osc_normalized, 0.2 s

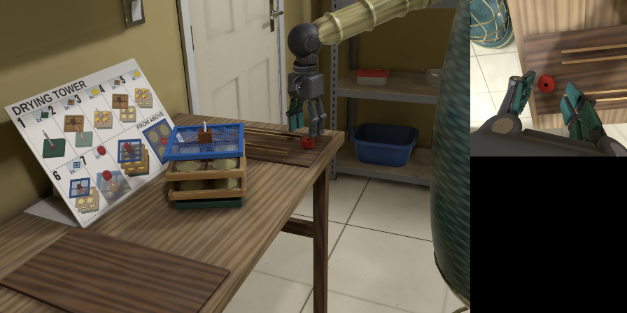R 632 -319 71, 0 -1 -100, 98 -18 0, 58. Camera 1 714 560, 59 -69 -43, -78 -63 -7

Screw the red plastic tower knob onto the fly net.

[-0.025, 0.001, -0.136, -0.002, -0.011, -0.001, -0.04]
